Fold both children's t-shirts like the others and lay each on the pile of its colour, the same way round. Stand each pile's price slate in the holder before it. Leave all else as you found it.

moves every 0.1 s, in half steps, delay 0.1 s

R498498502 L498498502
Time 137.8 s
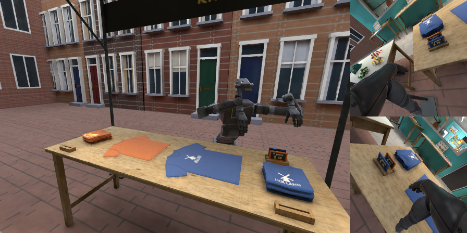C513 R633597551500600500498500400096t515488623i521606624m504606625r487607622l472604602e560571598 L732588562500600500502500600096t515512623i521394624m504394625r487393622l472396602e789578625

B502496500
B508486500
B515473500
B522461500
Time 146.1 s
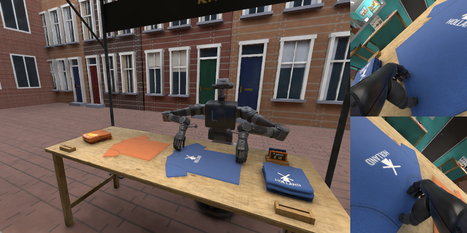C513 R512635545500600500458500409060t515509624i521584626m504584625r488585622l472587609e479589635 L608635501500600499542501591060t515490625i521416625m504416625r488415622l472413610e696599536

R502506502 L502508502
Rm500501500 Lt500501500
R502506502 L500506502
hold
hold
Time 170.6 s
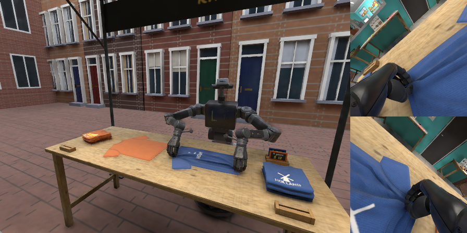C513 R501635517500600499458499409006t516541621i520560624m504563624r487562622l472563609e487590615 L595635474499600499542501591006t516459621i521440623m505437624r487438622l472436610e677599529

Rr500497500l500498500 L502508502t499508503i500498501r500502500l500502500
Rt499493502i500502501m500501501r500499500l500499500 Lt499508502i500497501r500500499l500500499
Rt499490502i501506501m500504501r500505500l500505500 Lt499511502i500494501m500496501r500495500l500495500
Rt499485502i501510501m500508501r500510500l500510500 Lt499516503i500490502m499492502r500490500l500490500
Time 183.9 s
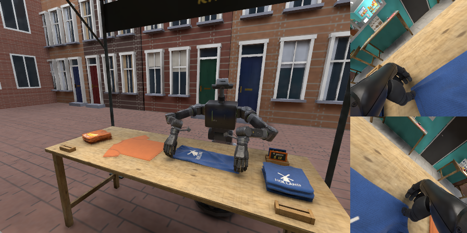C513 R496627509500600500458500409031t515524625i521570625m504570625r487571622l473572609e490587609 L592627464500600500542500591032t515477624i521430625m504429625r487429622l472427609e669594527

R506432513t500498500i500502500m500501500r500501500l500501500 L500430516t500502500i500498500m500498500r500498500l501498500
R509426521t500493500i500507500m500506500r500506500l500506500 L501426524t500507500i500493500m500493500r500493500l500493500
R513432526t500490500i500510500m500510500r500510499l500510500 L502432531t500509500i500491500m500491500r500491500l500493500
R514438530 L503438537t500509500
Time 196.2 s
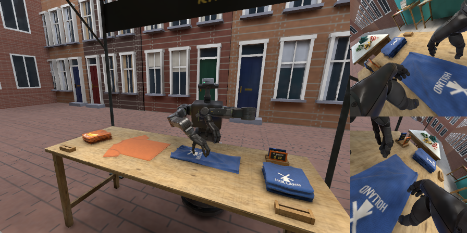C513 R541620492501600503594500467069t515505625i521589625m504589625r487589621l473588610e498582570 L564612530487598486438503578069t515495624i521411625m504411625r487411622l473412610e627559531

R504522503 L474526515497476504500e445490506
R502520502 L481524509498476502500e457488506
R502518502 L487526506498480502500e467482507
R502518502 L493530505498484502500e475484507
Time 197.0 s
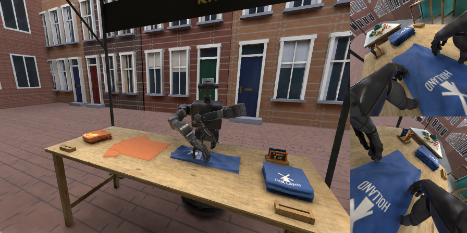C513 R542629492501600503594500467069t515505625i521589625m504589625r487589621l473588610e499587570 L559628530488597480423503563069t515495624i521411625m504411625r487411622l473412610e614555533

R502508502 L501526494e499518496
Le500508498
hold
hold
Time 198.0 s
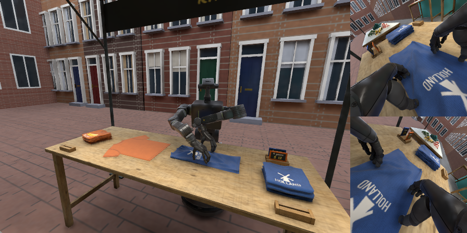C513 R542630492501600503594500467069t515505625i521589625m504589625r487589621l473588610e499588570 L559630530488597481423503564069t515495624i521411625m504411625r487411622l473412610e613557532

R502504502 L500504500
R499506504 L500504500
R499506504 L500504500
R499504504 L500504502
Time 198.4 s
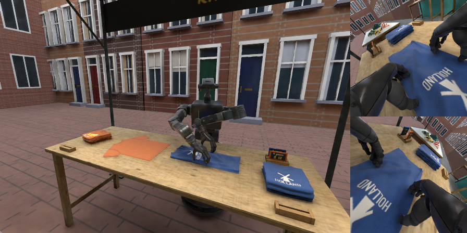C513 R542632492501600503594500467069t515505625i521589625m504589625r487589621l473588610e499588570 L559632529488597481423503564069t515495624i521411625m504411625r487411622l473412610e613558532

R502504502 L498504502
R502504502 L500504502
R500506502 L500504500
R499504504 L500504500
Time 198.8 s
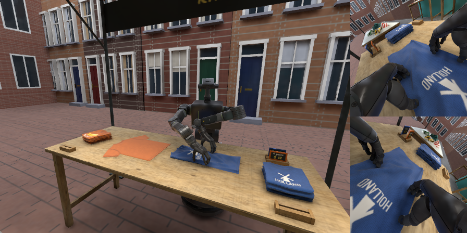C513 R542633492501600503594500467069t515505625i521589625m504589625r487589621l473588610e499589570 L559633529488597481423503564069t515495624i521411625m504411625r487411622l473412610e613559532

R499504504
R499504504 L500504502
R500506502 L500504500
R502506502 L500504500
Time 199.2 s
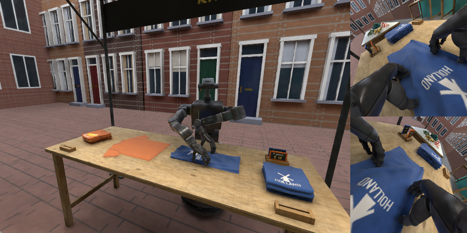C513 R542634492501600503594500467069t515505625i521589625m504590625r487589621l473588610e499590570 L559634529488597481423503564069t515495624i521411625m504411625r487411622l473412610e612560532

Lt500501500
hold
Rt501500500 L500502500
R499506504502500500500i499501500
L500502502
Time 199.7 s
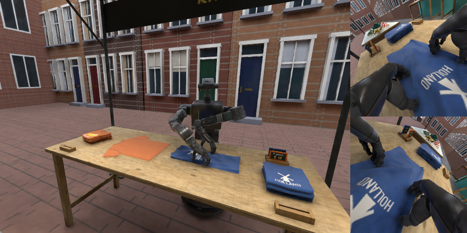C513 R542635492501600503594500467070t515504625i521589625m504589625r487589621l473588610e500590570 L559634529488597481423503563070t515496624i521411625m504411625r487410621l473412610e612560532

Rm501500501 Lt499500500
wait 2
Rm501501501 L500504502m501500501
Rt501500499
Rt501502500i501498500m500497501r500497500l500501500 Lt499497500i500503500m500503500r500503500l499499500
Rt501507500i500496500m500498500r500494500l500498500 L500504500t500492500i500504500m500502500r500506500l499502500
Rt501524499i500487500m500493500r500494500l499497500 Lt500480499i499510500m500505499r500506500
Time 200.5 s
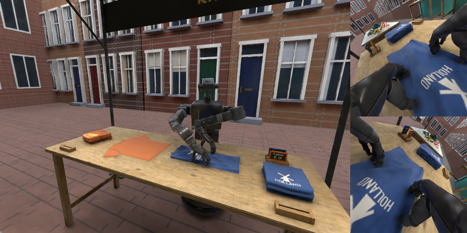C513 R543635492502600503594499467065t516507624i521587625m504588625r487585621l473586610e500590570 L559634529488597480423503563064t516492624i521414625m504412625r488413621l473414610e612560532

Rt502538494i500480499m500488499r500495500l499497499 Lt501468496i499516499m500509499r500506500l500503499
Rt503539490i500478497m500485498r500495500l500496499 Lt502468494i500518498m500511499r500506500l500504499
Rt502525492i500482496m500485498r500490500l500491500 Lt501479495i500515498m500512499r500510500l500508500
R497506504t500508497m500489499r500489500l500491500 Lt500493498i500508499m500510500r500511500l499508500
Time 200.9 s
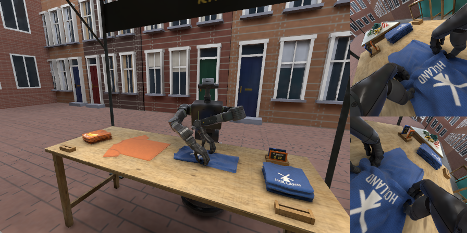C513 R543635492502600503594500467005t518547616i521563623m504571623r487577621l472579609e500590570 L559634528488597480423504563017t517460619i521433624m504424624r488421621l472421609e612560532

Rt499494503i500499500m500496501r500494500l500494500 L498502502t499505501i500501500m500505500r500507500l500505500
Rt498479507i500510503m500505502r500502500l500502500 Lt498517504i500492501m500498501r500500501l500499500
Rt498471507i500516503m500510503r500507500l500506500 L498504502t498523505i500488502m500495502r500495500l500495500
Rt498474504i500516502m500511502l500506500 Lt499520503m500494501l500495500
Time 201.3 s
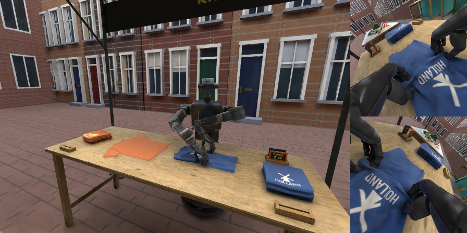C513 R542635493502600503594499467025t516531622i521569624m504572624r487576621l472578609e500590570 L559634528488597480423504563033t515474623i521427625m504425624r488424621l472421609e612560532

R500506502t499479502i500513501m500510502 Lt500515501m500495501r500495500
Rt499483501i500508500 Lt500511500m499495501
Rt499485501m500506501 Lt499509501r499498501
Rt499496501i500499500m500500501r500497500l500497500 Lt499500501i500502500m500501501r499502501l500503500
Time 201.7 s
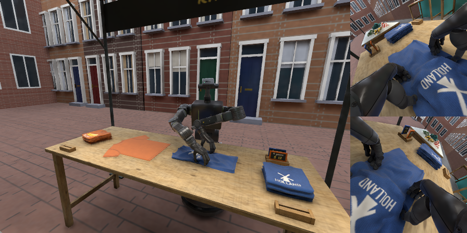C513 R543635492501600503594500467052t515513624i521582625m504579625r487579621l472581609e500590570 L558634528488597480423503563051t516488624i521422626m504422625r488420622l472419609e612560532

Rt500503500i500496500m500498500 Lt500492500i500504500m500501501r500507500l500507500
Rt500505500i500495500m500497500l500497500 Lt501477496i500511498m500504499
Rt500501500i500499500m500501500r500498500l500498500 Lt502464490i500517496m500508498
R500506502t501513499i500494500m500497500r500497500l500497500 L500504500t502468490i500516496m500510498r500506500l500504500
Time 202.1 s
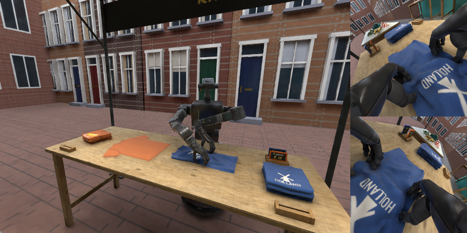C513 R542635492501600503594500467048t515515624i521578625m504576625r487576621l472578609e500590570 L559634528488597480423503563023t516467621i521433624m504426624r488425621l472425609e612560532

Rt502527494i500487498m500494499r500497500l500497500 Lt501487497i500508499m500507500r500507500l500505500
Rt503539488i500480496m500490498r500497500 L500504502t500502502i500502500r500507500l500506500
R499506504t504537485i500479494m500487497r500495500l500495500 Lt499507504i500500501m500501501r500503500l500502500
Rt502518493i500487497m500490499r500493500l500493500 Lt498514504i500495501m500498501r500499501l500498500
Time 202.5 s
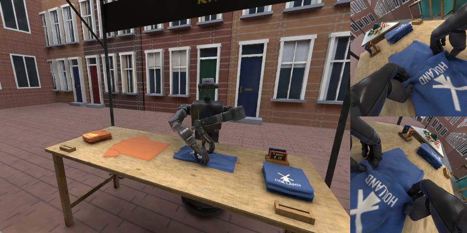C513 R543635492501600503594500467000t518548616i521563623m504565622r487571621l472573609e500590570 L559634528489597480423504563011t517460621i521437624m504432624r488431621l472431609e612560532

R497502504t500502501i500493499r500492500l500491500 Lt498519505i500491502m500496502r500496501l500495500
R499504504t499496503i500496500m500498501r500493500l500493500 Lt499517503
R499506504t498492504i500497500m500499501r500494500l500494500 Lt499513502m500496502r499496500
Rt498491505i500499501r500495500l500496500 L500506500t499510500m500496501
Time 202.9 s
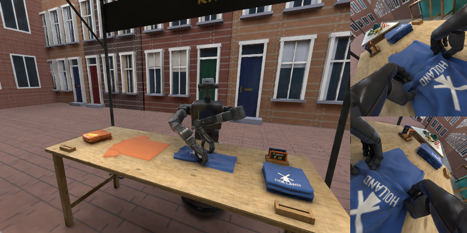C513 R543635493501600503594500467001t517545619i521561623m504561623r487563621l472565609e500590570 L559634528488597480423504563032t515476624i521429625m504430625r488429621l472426609e612560532

R498508502t499491504i500501501m500500502 L500506500t499508500m500496501r499497500
Rt499493503i500502501m500501502 Lt499500500i500503500m500500501r500501501l500503500
Rt499493502i500504501m500503502r500502500l500501500 Lt501488498i500506499m500502500r500506501l500506500
Rt499490502i500506501m500506501r500506501l500505500 Lt502472493i500513497m500506499r500507500
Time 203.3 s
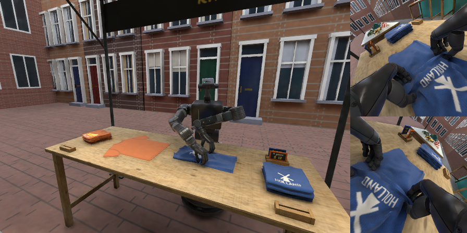C513 R543635493502600503594499467007t516538622i521561624m504561624r487560621l472562609e500590570 L558634528488597480423503563032t515478624i521432625m504430625r488429622l472429609e612560532

Rt499487502i500507501m500507501r500508500l500508500 L500506500t504460485i500519494m500510497
R497508504t499487502i500507501m500507501r500507500 Lt503471488r500505500l501503500
Rt499488502i500506502m500506502 Lt501488496i499509498m500506499r500505500l501505500
R497508504t500495502i500501502m500501502r500498500l501498500 Lt500494499i499507498m500503500r500505500
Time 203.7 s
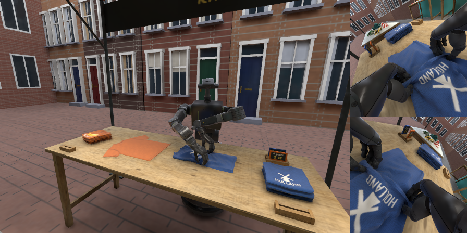C513 R543635493501600503594500467023t515529623i521567625m504567624r487569621l472570609e500590570 L559634528489597480423504564004t517457620i521439624m504437623r488436621l473435609e612560532

Rt500503500i500500501m500501501r500495500l501495500 Lt500496499i499507498m500503500r500505500l500504500
Rt502515496i500494498m500497499 Lt500499500i500505499m500503500r500505500l500504500
R497508504t503525492i500489496m500494498r500496500l500496500 Lt499502502i500504500m500502501
Rt503524491i500488496m500493498 Lt500500501
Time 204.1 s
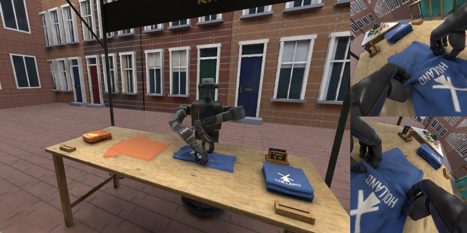C513 R543635493501600503594500467006t516541621i521561624m504564624r487563621l473565609e500590570 L559634528488597480423504564005t516459621i521439625m504438624r488439621l473439609e612560532

Rt503527486i499485494m500492498 L498506502t500491497i500508497m500504499r500503500l500501500
Ri499485494m500493498r500498500l500498500 L498504502t501489496i500509497m500504499r500504500l500502500
R499506504t503522488i499485495 Lt500494498i500506498
Rt502518491i500486496r500497500l500498500 Lt500497499i500505499m500502500
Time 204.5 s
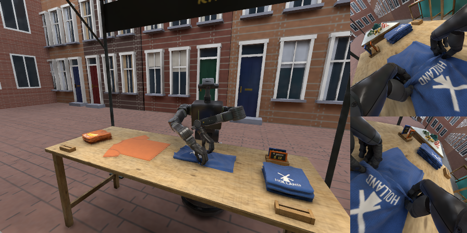C513 R543635493501600503594500467000t516546620i520561624m504561623r487561621l473562609e499590571 L558634528488597480423504564004t517459622i521440625m504440624r488442621l473442609e612560532

R500508502t502515493i500488496m500495499l500498500 Lt499499500i500504499
Rt502518491i500486495m500494498r500498500l500498500 L500506502t500496499i499505499r500502500
Rt503525486i499482493m501491497r500498500l500498500 Lt501485494i499511496m500505499
Lt503474487i499517493m500508497r500502500l500501500
R499506504 Lr500502500
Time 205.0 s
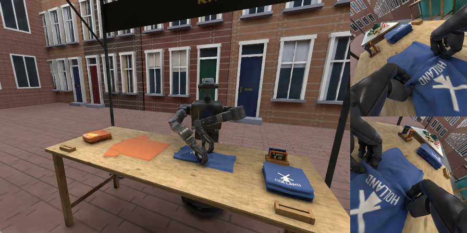C513 R543635493502600503594499467000t517546620i520561624m504560624r487558621l472560609e500590570 L558634528488597480423504564003t517459622i521441625m504441624r488443622l473442609e612560532

Rt504527484i500480492m500491497 Lt503471484i499520491m501509496r500502500
R500508502t504529482i500479491m500490496l500499500 Lt504468481i498523490m501511496r500502500l500501500
Rt504530481i500478491r500499500 L500504502t504467480r501506498
Lt504466479i497524489m501512495l500502500
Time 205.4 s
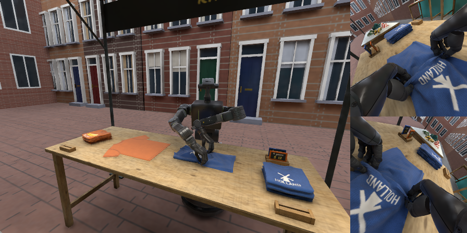C513 R543635493502600503594499467000t516546620i518561624m504559624r487557621l472559609e500590570 L558634528488597480423504564001t518457622i524441625m504441625r488444621l472443609e612560532

Rt505530481m500490496 L498506500m501512495
Ri501477491l500499500 Lt504466479i497525489m501513495r500503499l500502500
Rm501489496r500499500
R498508502
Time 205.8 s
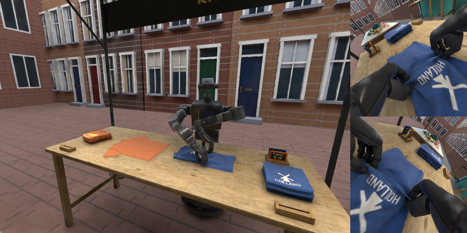C513 R543635493502600503594499467000t514546620i516561625m504559624r487556621l472558609e500590570 L558634527488597480423504564001t516457622i520441626m505442625r488450619l472445609e612560532

Rt506531481 Lt505465478i500526488
Ri504476490 Lm500513494r500501500l500501500
Rt506531480
R497504504m500489495r500499500l500499500 L500500502
R497494506t503532480m500488495 L497492504502502500500r500501500
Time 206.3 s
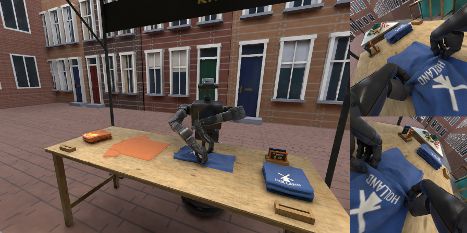C513 R543635493502600503594499467000t517548620i525559625m504557624r487555621l472558609e499590570 L558634527488597480423503564000t516457622i520441626m504442625r488450620l472446609e612560532

R493484507 L495482505
R491472507m501490496r500499500l500499500 L493472507500504502500r500502500
R491464507500502500500i494478490l500498500 L491466507500504502500
R491460509i494477490r500499500 L491464509502504500500m501513494
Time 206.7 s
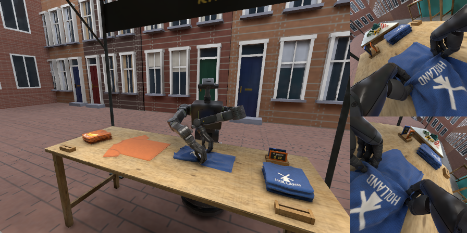C513 R541630493501600503594500467000t517551619i525559625m503556624r487554621l472556609e497589571 L557629528487597481424502565000t516457622i520441626m504442625r488452620l472446609e613558532

R487462508r500499500 L489464509502504500500r500502499
R484462510m501489495 L485462508
R482462510i497475489 L482462510500502500500
R480460511t506528482i498475489m502489495r500499500 L480460511500502500500
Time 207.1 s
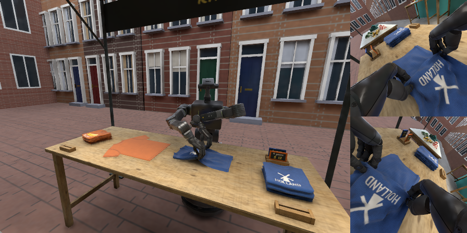C513 R538624495501600503594500466000t515552619i522560625m503556624r487553621l472555609e493586572 L554623529487598482426502567000t517457622i520441626m504442625r488453619l472446609e612554533

R480460511 L480462511500504500500e482470514
R480462511t505528481l500499500 L480464511e483456518
R478464513 L478466511e479456519
R478466513 L478466513500502500500e481464520
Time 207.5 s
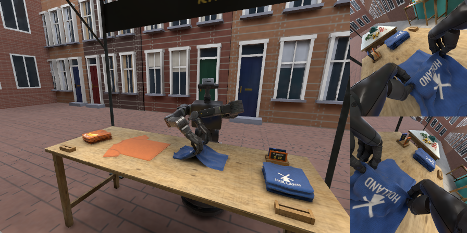C513 R533615497501600503594500466000t515552619i522560626m503557625r487553621l472554609e490582573 L550615532486598483427502568000t517457622i520441626m504442625r488453619l472446609e608546537

R478468513 L478470513500504500500e481462522
R478474511 L480474511e483464522
R481470509 L481474509
R482480512 L484480510500502500500
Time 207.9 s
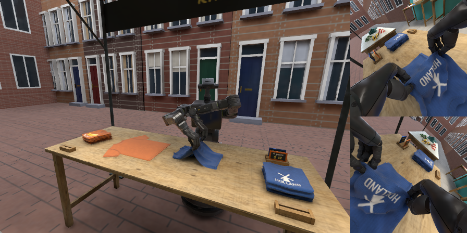C513 R529610498501600503594500466000t515552619i522560626m503557625r487553621l472554609e486581574 L546610533486598483428502570000t517457622i520441626m504442625r488453619l472446609e604539541

R489484509 L489484509
R495492505
L500496502
hold
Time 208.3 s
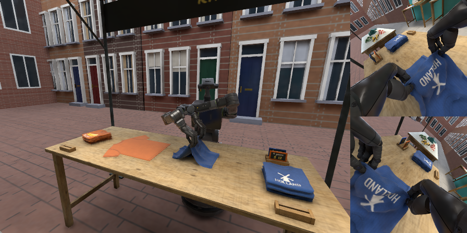C513 R527608500501600503594500466000t515552619i522560626m503557625r487553621l472554609e485580575 L543608535486598483429502570000t517457622i520441626m504442625r488453619l472446609e603539542

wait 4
R504500501
hold
hold
hold
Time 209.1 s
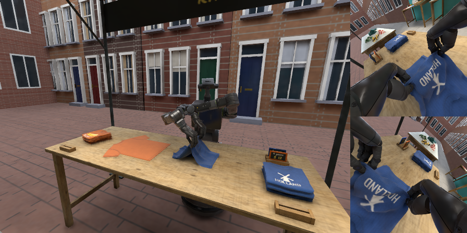C513 R527608499501600503594500466000t515552619i522560626m503557625r487553621l472554609e485580575 L543608535486598483429502570000t517457622i520441626m504442625r488453619l472446609e603539542

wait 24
R497490506 L497492504
R491484509 L491486507
R484478510 L486480510e490486511
R482476510 L484478512498502500500e485478518
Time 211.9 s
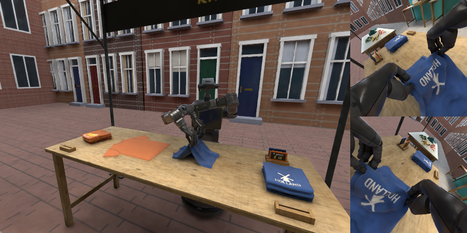C513 R525605501501600503594500466000t515552619i522560626m503557625r487553621l472554609e484579576 L541605536486598483429502570000t517457622i520441626m504442625r488453619l472446609e602537543

R484472510 L482474512e485470524
R482472512 L482472512e487476520
R480470511 L480470511500502502500e486484516
R480470511 L480470511e486488514
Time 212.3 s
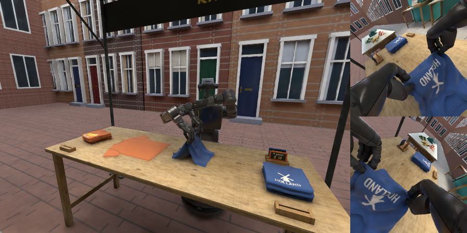C513 R521601502501600503594500466000t515552619i522560626m503557625r487553621l472554609e481577577 L538600538486597482430503571000t517457622i520441626m504442625r488453619l472446609e599532547

R480468511 L480468513
R478466513 L478466513500502500500
R476462513 L478464513
R478464513 L478464513498504500500
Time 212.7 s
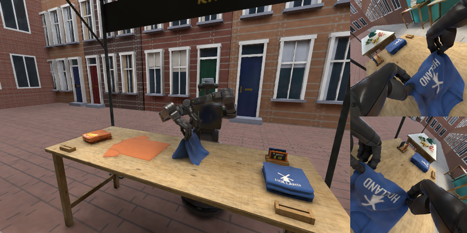C513 R516593505501600503594500466000t515552619i522560626m503557625r487553621l472554609e479573578 L532593540486597483431503572000t517457622i520441626m504442625r488453619l472446609e596530550

R478462513e491474507 L476464515
R478460513 L476464515
R476460515 L473460516500502502500
R476460513 L474460515500504502500
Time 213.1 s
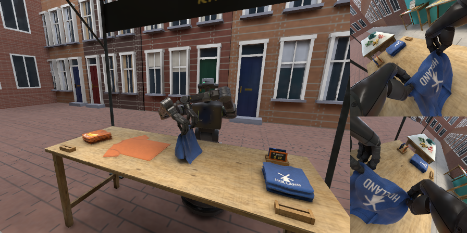C513 R511587507501600503594500466000t515552619i522560626m503557625r487553621l472554609e477569580 L527587543485597482432503573000t517457622i520441626m504442625r488453619l472446609e592528554

R478462513 L480462511500504500500
R482460512 L487462508500504500500
R486462510498502498500 L493462505500506500500
R491462509498506498500 L499464504498508498500
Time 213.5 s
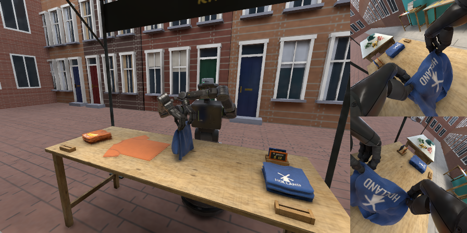C513 R507579509502600503594499466000t515552619i522560626m503557625r487553621l472554609e476565581 L523579544485597483434503575000t517457622i520441626m504442625r488453619l472446609e590526557

R493464509498510498500 L504464501496510497500
R493466509498512498500 L506466501496512497500
R493468507497512495500 L508468499499512496500t504465478
R495470507497512495500 L508472501499512496500
